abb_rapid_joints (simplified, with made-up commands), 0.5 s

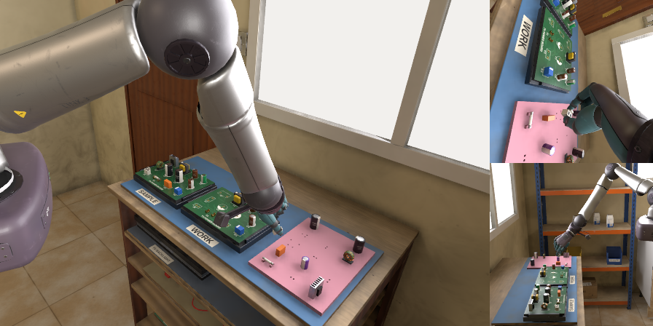R joints 34 68 32 95 -98 -13 -12, 616 11 901, 48 -12 -87, 24 97 0, 3, tips 15 35 124, 16 60 125, 7 45 63, -10 42 56, -22 41 51. Torso joints 830. Camera 216 -527 1407, 43 78 -45, 89 -46 6
MoveAbsJ [34.3,68.3,31.8,94.6,-98.0,-13.2,-12.4], v10, fine, tool0;
g_MoveTo 2.6;
Set_thumb [15.5,34.7,124.2];
Set_index [16.2,59.5,125.4];
Set_middle [6.7,45.1,62.9];
Set_ring [-10.4,42.1,56.1];
Set_little [-21.7,41.4,51.2];
Set_torso [830.5];

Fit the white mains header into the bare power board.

MoveAbsJ [12.2,60.6,14.4,104.4,-38.7,-26.0,-43.2], v200, fine, tool0;
g_MoveTo 0.0;
Set_thumb [17.0,46.5,120.4];
Set_index [17.9,47.6,121.4];
Set_ring [-10.4,42.1,56.2];
Set_little [-21.0,40.6,51.9];
Set_torso [831.3];
